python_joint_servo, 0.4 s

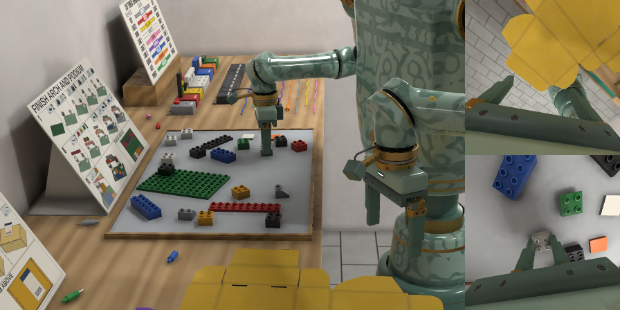R joints -31 31 26 122 77 -114 53, 208 -445 31, 1 0 -100, -30 -95 0, 31. L joints 44 75 -54 133 105 -106 88, 318 320 168, 0 0 -100, -1 -100 0, 110. Torso joints 387. Base. Camera 905 1207 736, -32 -87 -37, -93 36 -6
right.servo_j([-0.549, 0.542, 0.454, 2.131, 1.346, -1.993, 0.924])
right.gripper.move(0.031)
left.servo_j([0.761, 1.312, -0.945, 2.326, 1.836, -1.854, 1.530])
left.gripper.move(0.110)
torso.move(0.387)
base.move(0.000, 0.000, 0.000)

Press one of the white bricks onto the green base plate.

right.servo_j([-0.404, 0.614, 0.335, 2.146, 1.429, -2.131, 1.233])
right.gripper.move(0.000)
left.servo_j([0.761, 1.312, -0.945, 2.325, 1.837, -1.854, 1.529])
